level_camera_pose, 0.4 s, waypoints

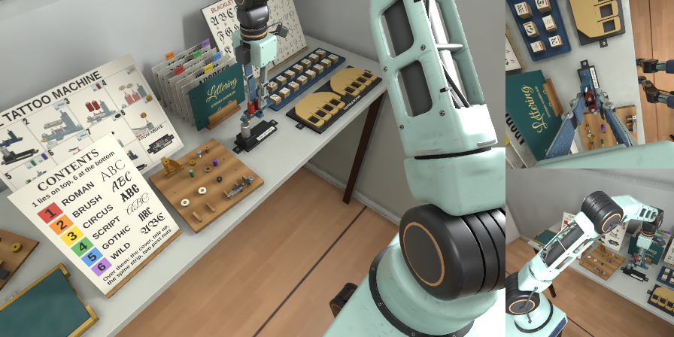R -17 541 719, 0 100 0, 72 0 -69, 26. Base. Camera 682, -4 76 65, 100 5 0
R496635430500600500572500431026 B500500500

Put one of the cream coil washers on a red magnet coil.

R494624427
